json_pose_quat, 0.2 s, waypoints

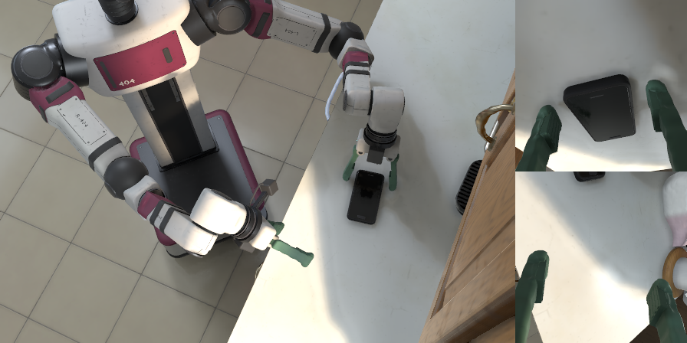R 582 153 129, 31 56 -77, 84 22 50, 100. L 479 382 23, 33 -24 -91, 58 81 0, 88. Camera 921 54 1355, -38 7 -92, 35 93 -8
{"right": {"position": [0.582, 0.153, 0.129], "rotation": [0.031, -0.523, -0.781, -0.339], "gripper": 0.100}, "left": {"position": [0.479, 0.382, 0.023], "rotation": [0.198, 0.298, 0.931, -0.066], "gripper": 0.088}}

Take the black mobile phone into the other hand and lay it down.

{"right": {"position": [0.582, 0.154, 0.129], "rotation": [0.031, -0.522, -0.782, -0.340]}, "left": {"position": [0.453, 0.401, 0.070], "rotation": [0.201, 0.301, 0.930, -0.064], "gripper": 0.100}}
